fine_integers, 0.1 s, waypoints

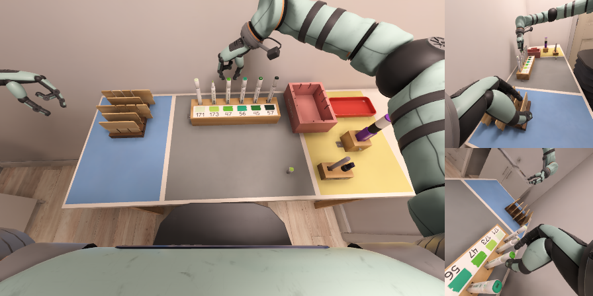R 559 -19 171, 1 2 -100, -2 100 2, 14, tips 13 20 105, 14 57 106, 5 37 56. L 408 438 205, -44 -36 -82, -64 77 1, 15, tips 13 -20 104, 13 -59 105, 6 -36 62. Base. Head 0 57. Camera 123 2 553, 43 0 -90, 0 -100 0
55856,-1919,17149,-252,31353,390,1410,1343,2021,10454,1366,5715,10561,523,3668,5591,40768,43847,20506,8797,-24052,2662,1533,1321,-1988,10447,1298,-5913,10510,565,-3648,6181,0,0,0,-3,9987

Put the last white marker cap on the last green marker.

55907,-1908,19010,-302,31471,291,1549,1333,1925,10451,1368,5813,10562,524,3658,6099,40763,43853,20507,8777,-24023,2772,1495,1335,-1976,10449,1293,-5933,10560,564,-3652,6175,51,24,0,-5,9984
